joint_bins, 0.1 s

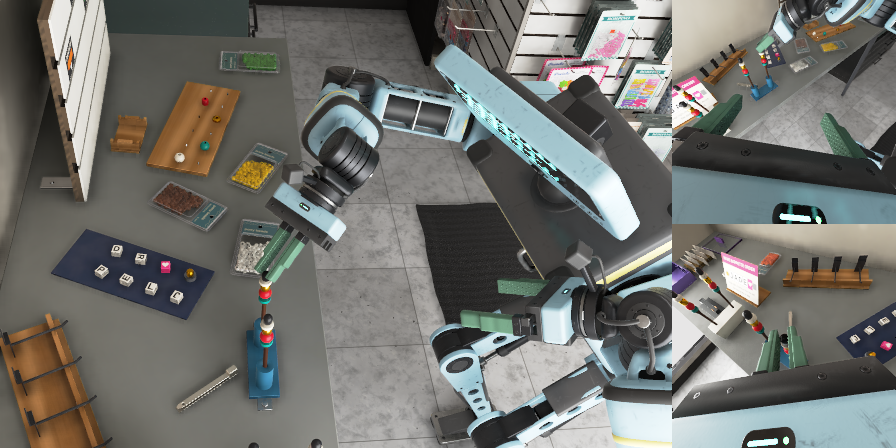R joints 133 23 -72 98 -119 68 44, 642 15 993, 68 46 -58, 56 -83 0, 12. L joints 114 62 -14 142 102 -84 17, 378 191 1072, 60 -62 -50, -79 -53 -30, 110. Torso joints 235. Base. Camera 830 684 1832, -27 -64 -72, -95 28 11

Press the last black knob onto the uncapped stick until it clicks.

128 128 128 128 128 128 128 0 128 128 128 128 128 128 128 255 128 128 128 128
